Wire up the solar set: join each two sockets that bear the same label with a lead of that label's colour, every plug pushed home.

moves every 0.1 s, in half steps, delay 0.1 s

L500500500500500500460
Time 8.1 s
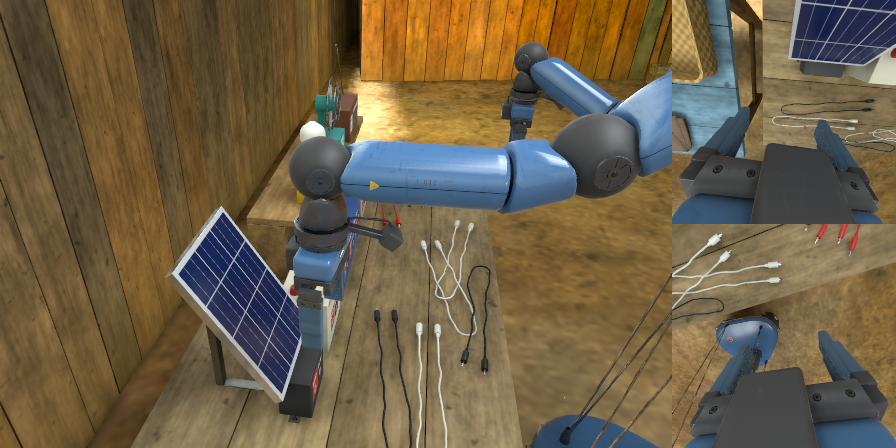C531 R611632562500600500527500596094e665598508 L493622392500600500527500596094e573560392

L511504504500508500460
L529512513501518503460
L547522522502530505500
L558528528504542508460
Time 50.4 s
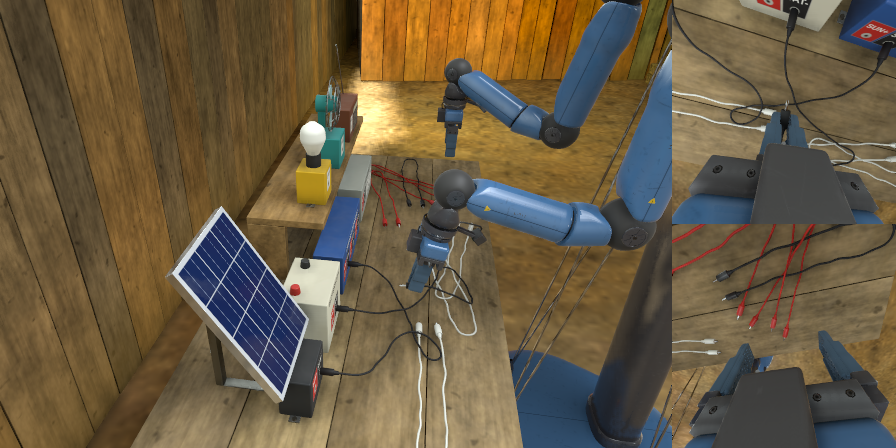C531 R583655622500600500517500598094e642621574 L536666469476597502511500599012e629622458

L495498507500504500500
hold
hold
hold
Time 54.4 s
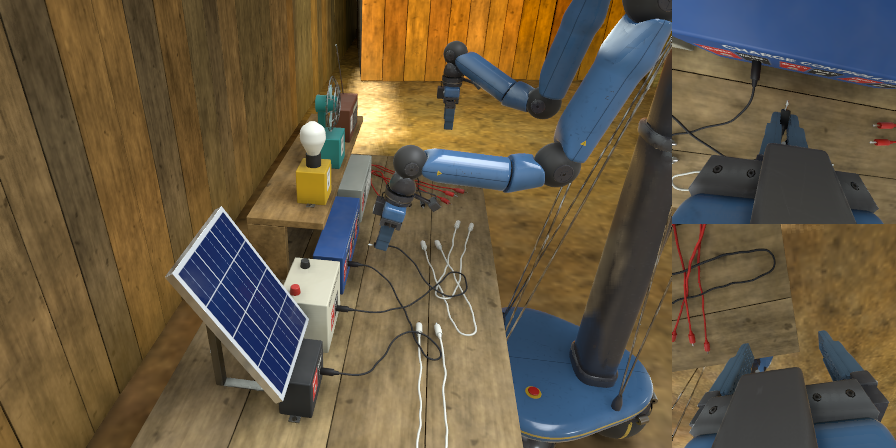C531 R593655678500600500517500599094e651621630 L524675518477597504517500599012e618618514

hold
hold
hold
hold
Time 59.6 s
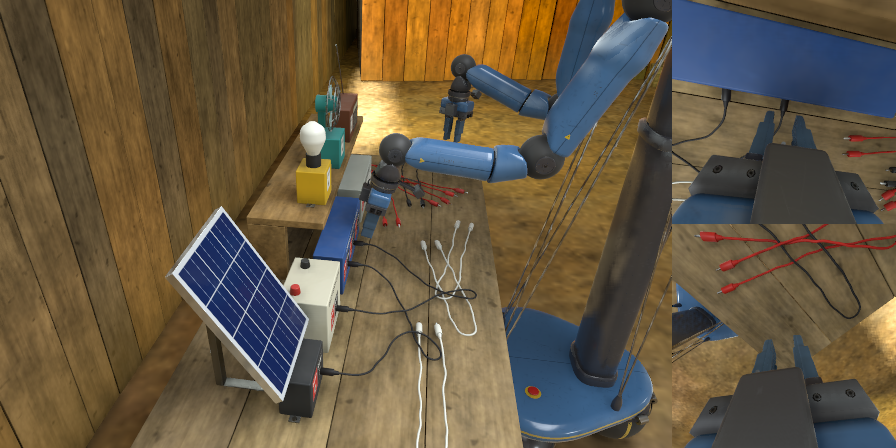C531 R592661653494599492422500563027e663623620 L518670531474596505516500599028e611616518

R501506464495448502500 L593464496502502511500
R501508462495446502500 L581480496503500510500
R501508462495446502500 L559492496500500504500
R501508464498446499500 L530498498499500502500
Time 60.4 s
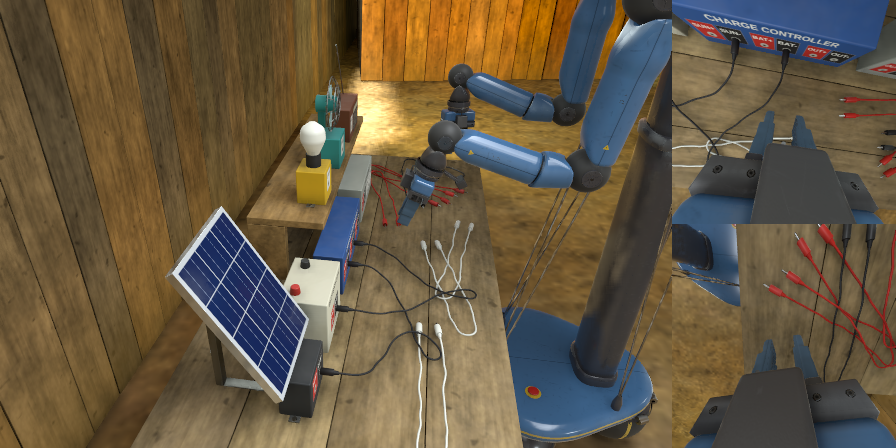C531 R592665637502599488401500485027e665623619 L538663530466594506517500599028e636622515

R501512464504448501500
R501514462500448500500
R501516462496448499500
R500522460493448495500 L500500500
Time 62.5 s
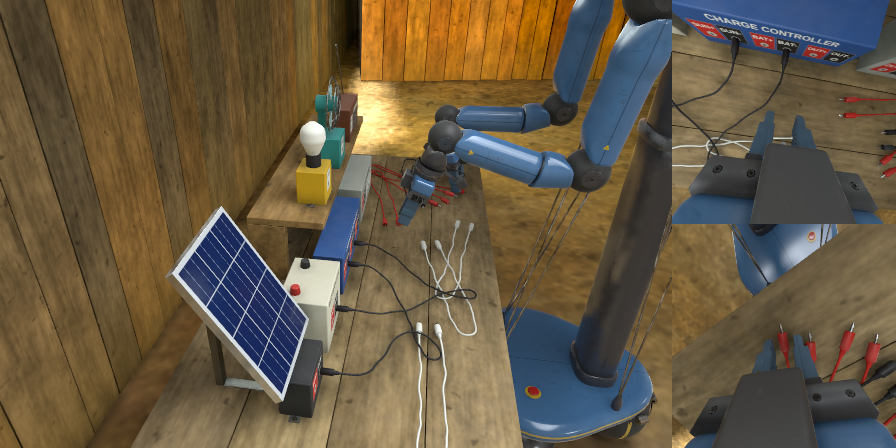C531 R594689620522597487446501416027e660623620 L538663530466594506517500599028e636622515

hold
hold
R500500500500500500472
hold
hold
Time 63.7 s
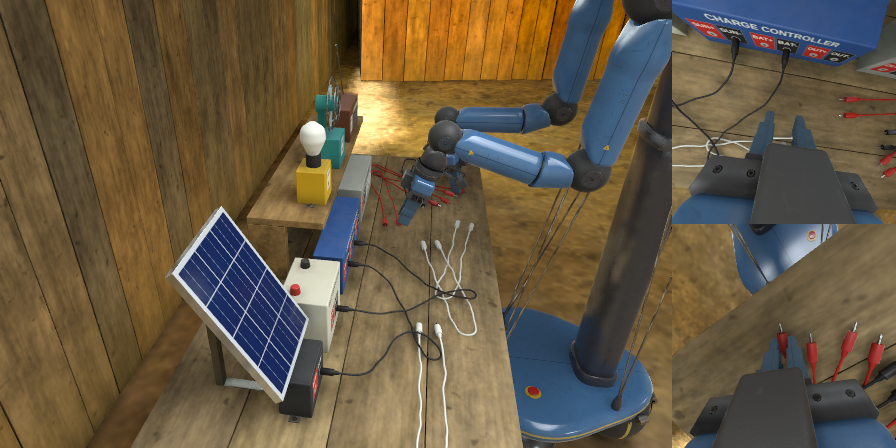C531 R594690620522597487446501416012e659623620 L538663530466594506517500599028e636622515

R500446496498526499500
R496444494498542499500
R486448491500550500500
R480454486501552498500
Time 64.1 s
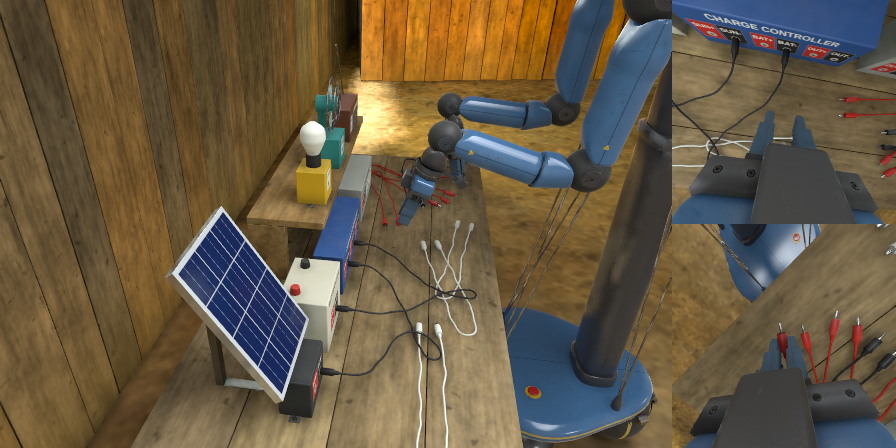C531 R593678619518597482430499429012e662623620 L538663530466594506517500599028e636622515

R473464481498552499500
R468472477498552499500
R466480477500552500500
R464486476500552500500
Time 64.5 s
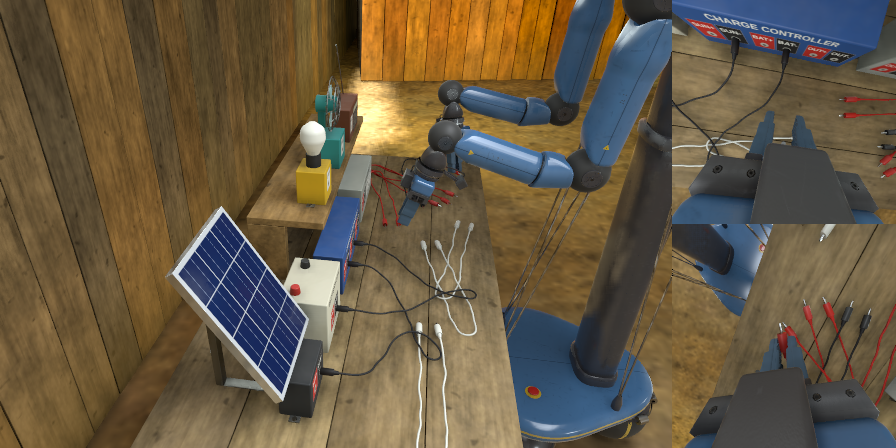C531 R587670615510597476407500462012e660623620 L538663530466594506517500599028e636622515

R464490476500552500500
R463494478500552500500
R465498479500552500500
R465500479500552500500
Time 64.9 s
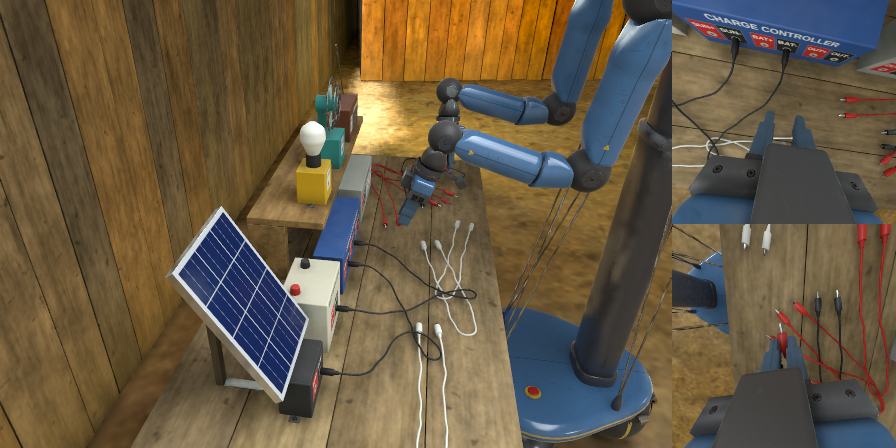C531 R579668610500597474400500502012e658623620 L538663530466594506517500599028e636622515

R465502479500552500500
R465502479499552502500
R465502479499552502500
R467502479500554500500
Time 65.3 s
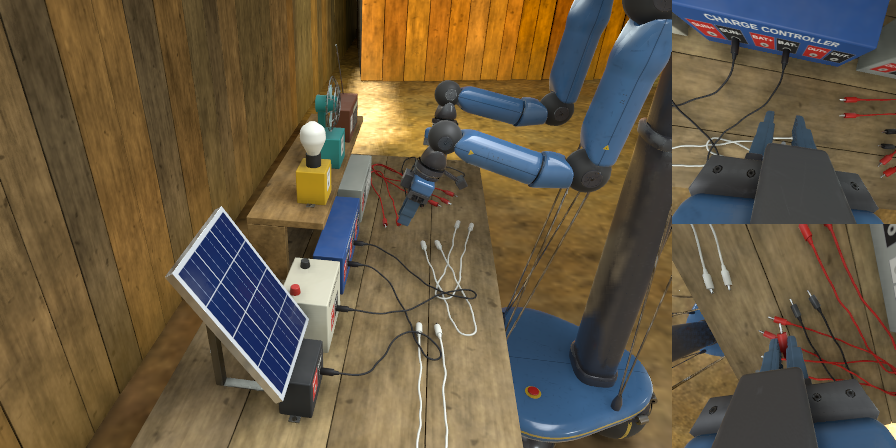C531 R571668605489597476409500541012e656622619 L538663530466594506517500599028e636622515

R467502479500554500500
R465504481500552500500
R465504481500552500500
R465502479500552500500
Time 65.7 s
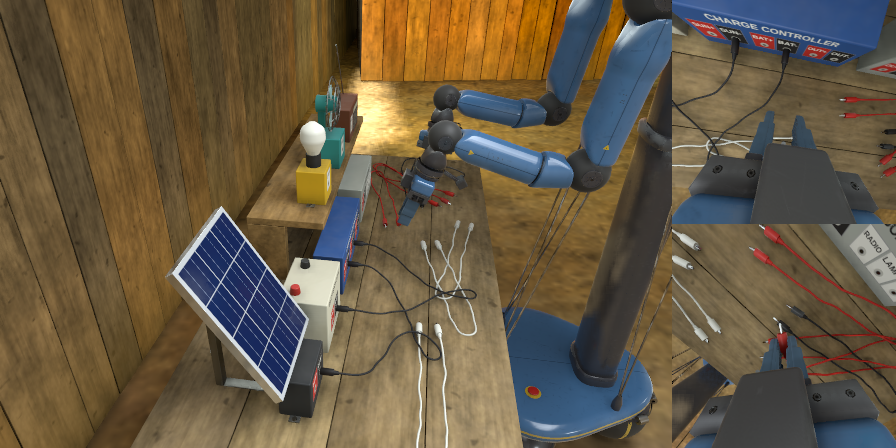C531 R563669601481597483432500574012e653622618 L538663530466594506517500599028e636622515

R465502479500552500500
R461502479499552502500
R461504479499552502500
R459506478500552500500
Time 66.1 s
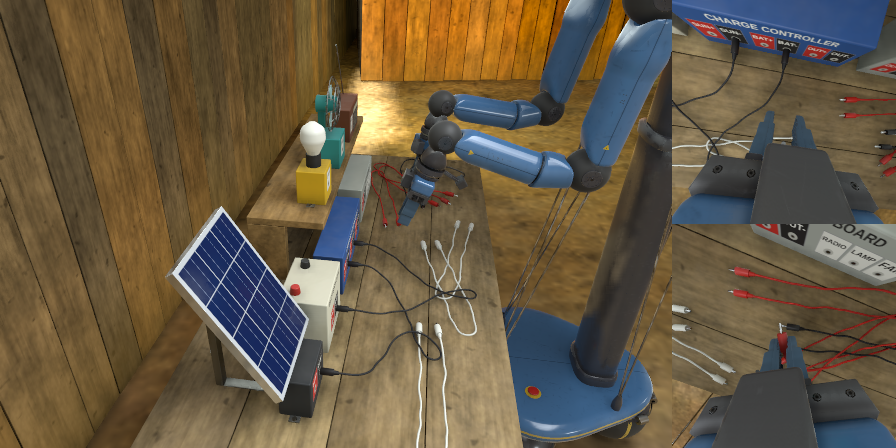C531 R555670596475597492467500594012e647621616 L538663530466594506517500599028e636622515

R456508475500552500500
R451508476500550500500
R447512481498538499500
R448514485498524499500
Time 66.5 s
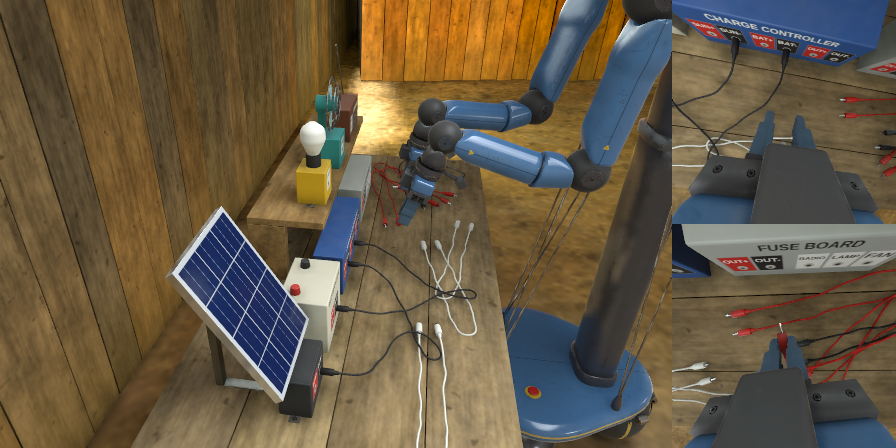C531 R545672591474597502506499600012e637618611 L538663530466594506517500599028e636622515

R464512493
R479508499499502502500
R493504502
hold
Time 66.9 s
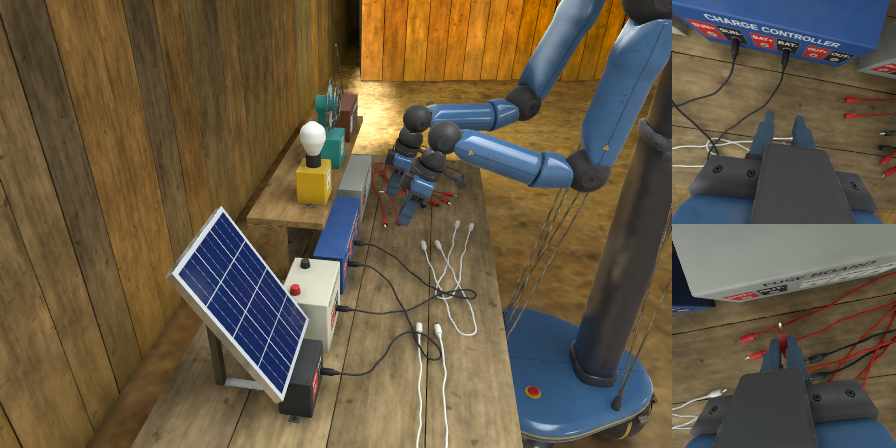C531 R536675589475597504517500599012e628615609 L538663530466594506517500599028e636622515

hold
hold
hold
R487510484
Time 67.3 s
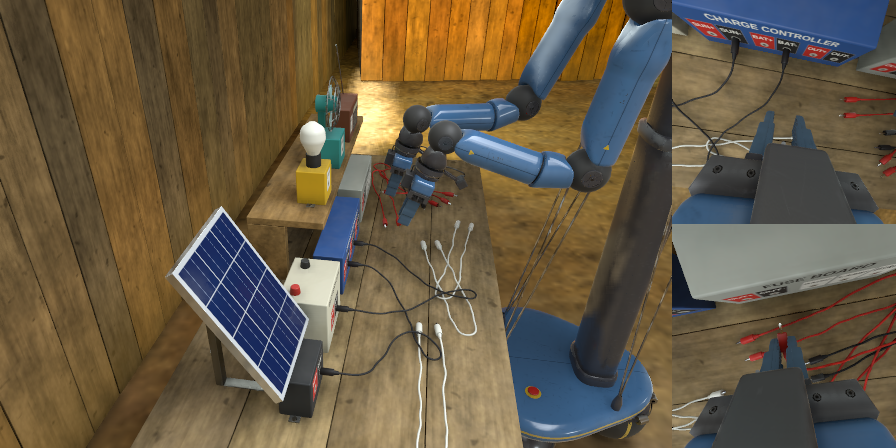C531 R536675589474597504517500599012e628615609 L538663530466594506517500599028e636622515

R475520469
R468524460
R466526460
R467518473500500500500
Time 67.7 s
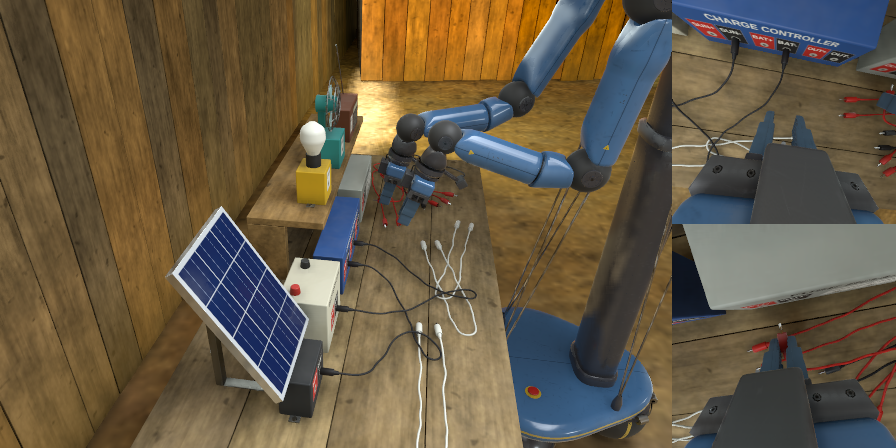C531 R530679582475597504517500599012e622611605 L538663530466594506517500599028e636622515

R472508490
R477500498
R482498502
R482498504
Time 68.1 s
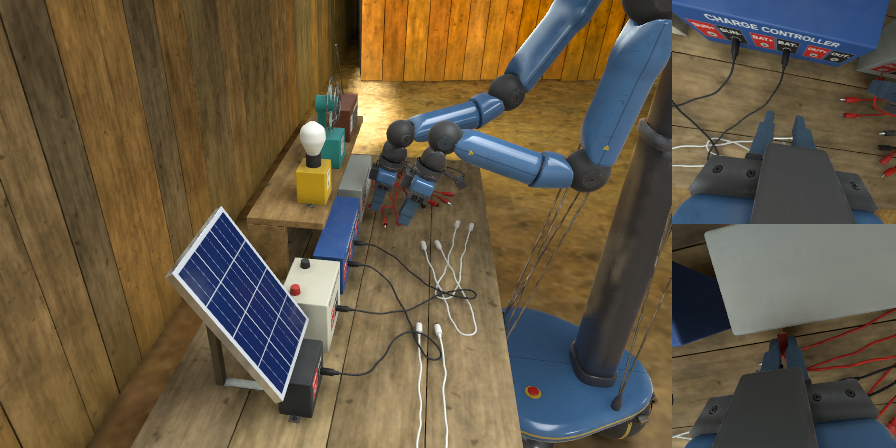C531 R524681580475597504517500599012e613605602 L538663530466594506517500599028e636622515

R480500503
R484498503
hold
hold
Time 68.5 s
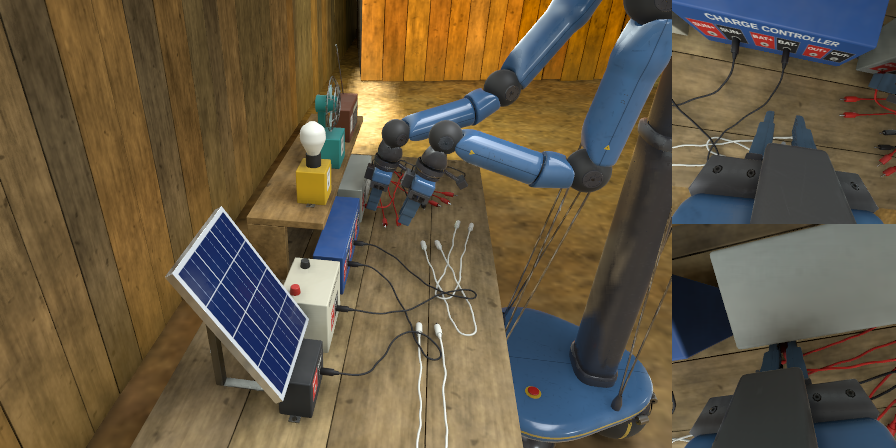C531 R522681580476597505517500599012e609602601 L539662530466594506517500599028e636622515

R484496503
R475494506
R466492506
R464492506
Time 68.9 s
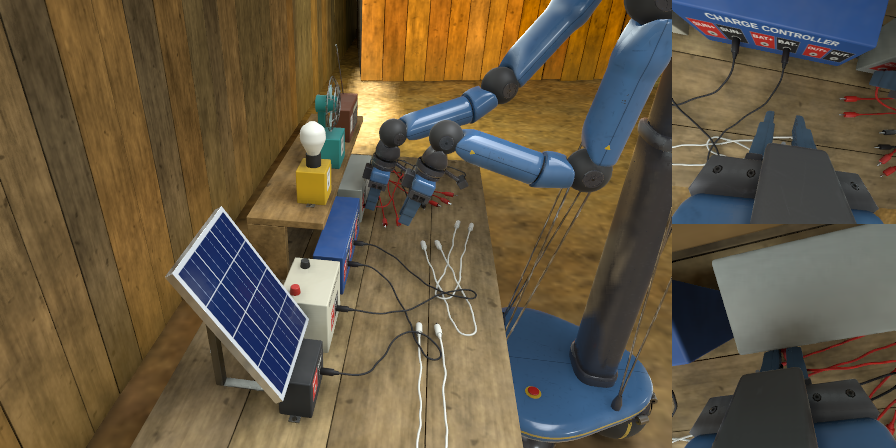C531 R521681580477597504517500599012e607600601 L539662530466594506517500599028e636622515

hold
R471494504
R487496501
R503498499
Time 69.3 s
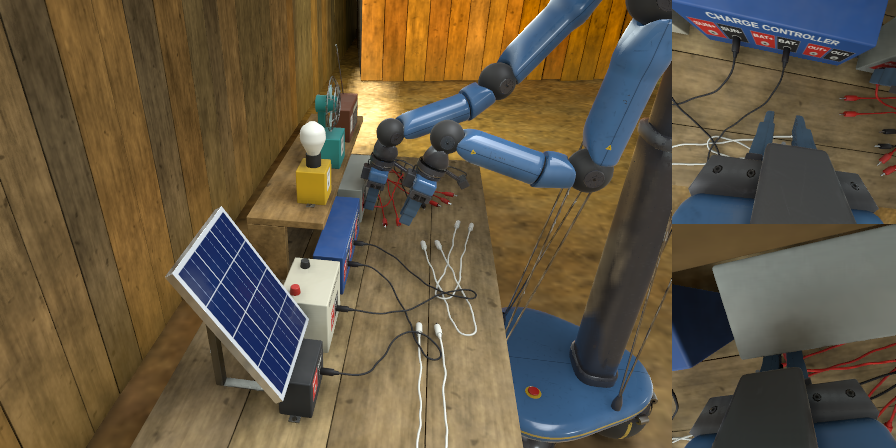C531 R520681580478597504517499599012e604597600 L539662530466594506517500599028e636622514

R504498500
R504498500
hold
L503498499
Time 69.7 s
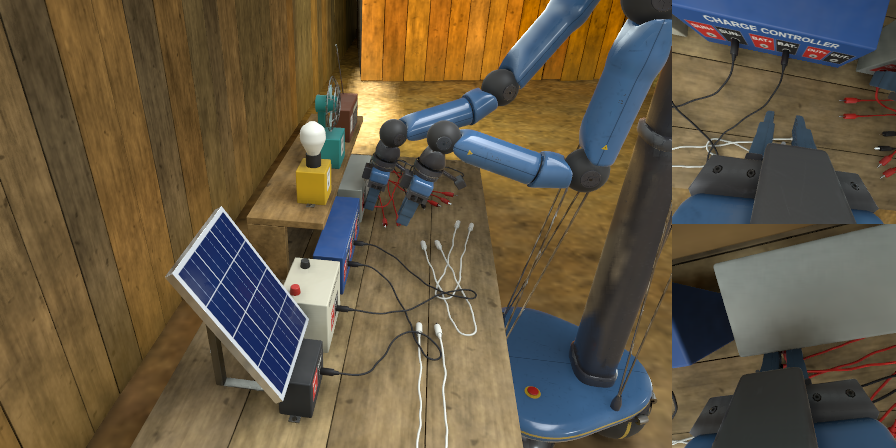C531 R520681580475597504517500599012e608601601 L538663530466594506517500599028e635622515

R502498501 B500500500
R503498499
hold
hold
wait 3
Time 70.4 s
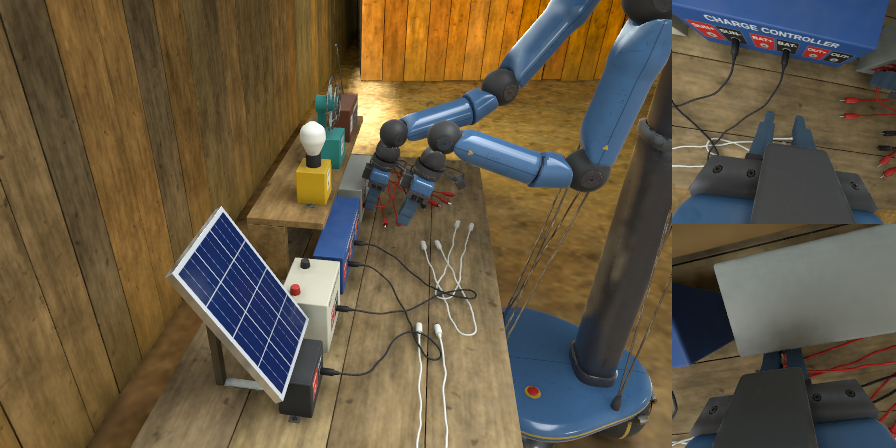C531 R520681580475597504517500599012e608601601 L538663530466594506517500599028e635622515

hold
R502498501500500500516
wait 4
R500500500
hold
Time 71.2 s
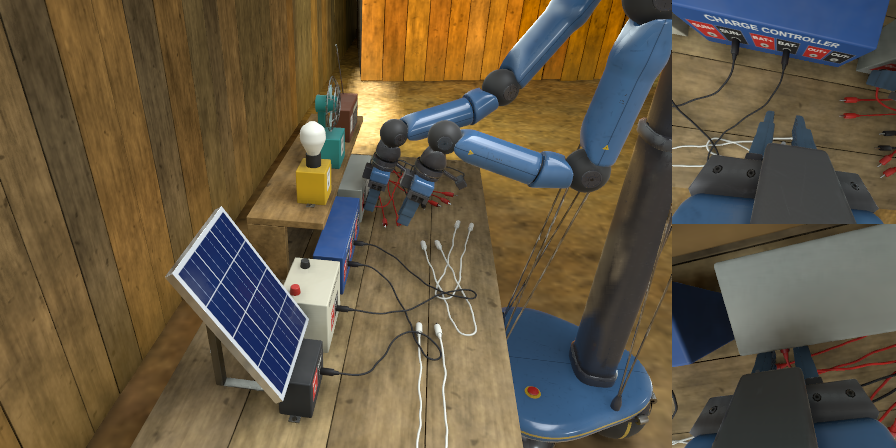C531 R521681580475597504517500599028e608602601 L538662530466594506517500599028e636622515

R504484500
R511458498
R526446503500490500500
R542444513500472500500
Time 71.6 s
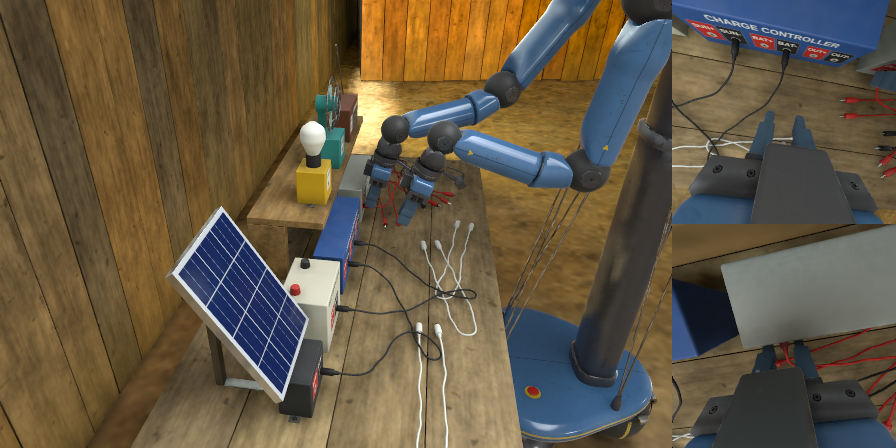C531 R522677580475597504517500599028e611604602 L538663530466594506517500599028e635622515

R551456519500458500500
R548474520500452500500
R544488520501448498500
R542496520501446498500
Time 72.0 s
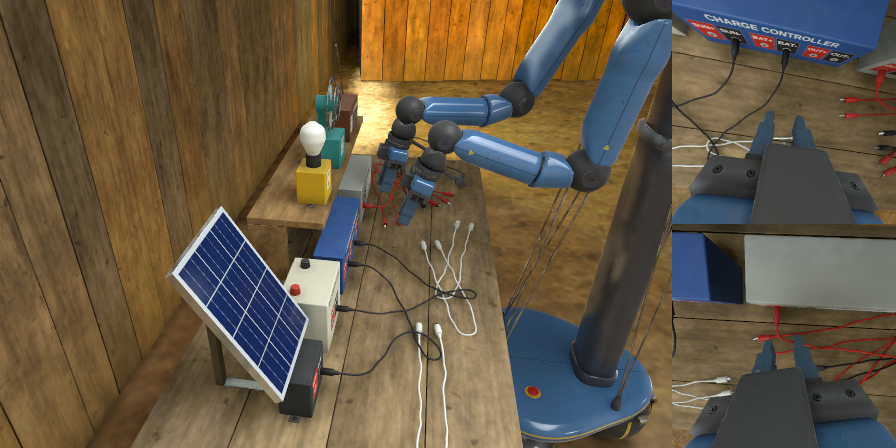C531 R532667584474596497489500599028e624612608 L538662530466594506517500599028e635622515

R540498519501446498500
R540500519500446500500
R541500517500446500500
R540502519502446501500
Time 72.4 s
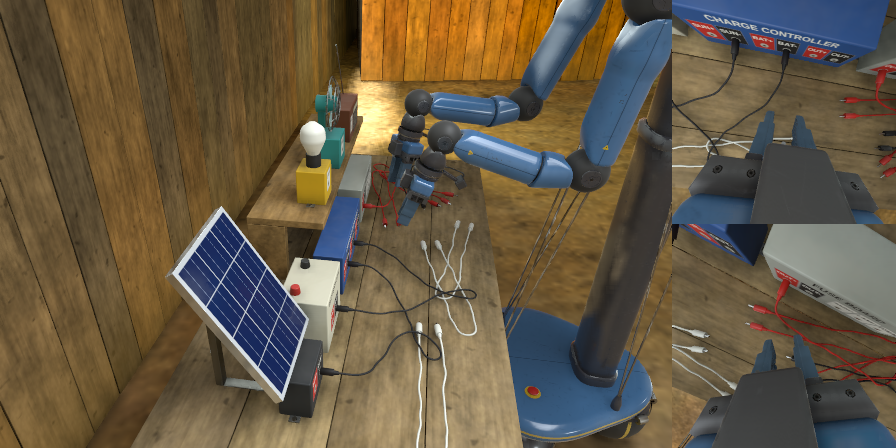C531 R541667588478597487449500586028e632617612 L538663530466594506517500599028e635622515

R538504518502448501500
R540504519501448498500
R542506520501446498500
R542508520500446500500
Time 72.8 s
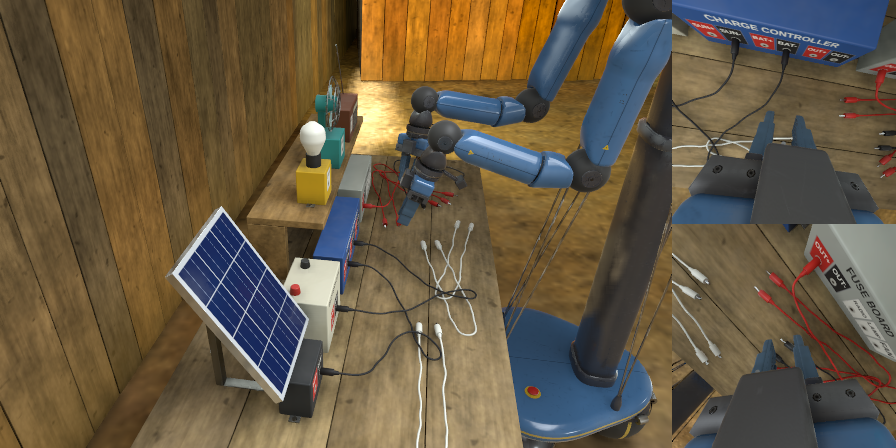C531 R550667592485597480419500559028e637619615 L538662530466594506517500599028e635622515

R544514520500446500500
R545518523501448498500
R537526520501452498500
R527536514500460500500
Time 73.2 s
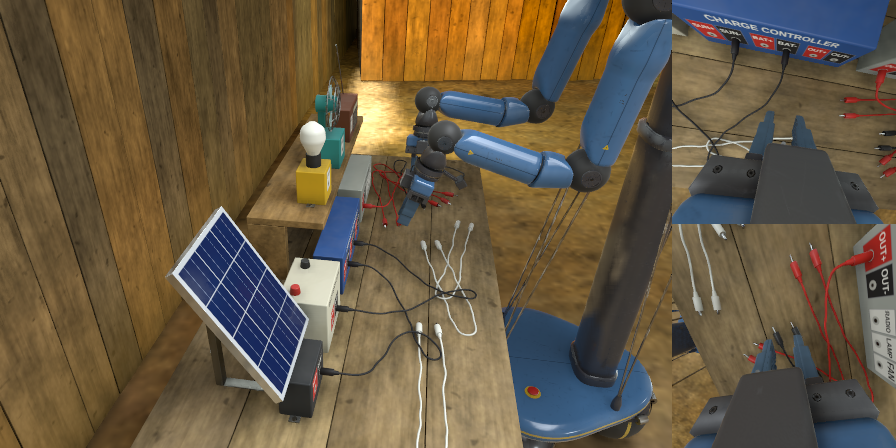C531 R559670597495597476402500521028e642620618 L538662530466594506517500599028e635622515

R514534507502474501500
R506526502502488501500
R500516500
R500506500
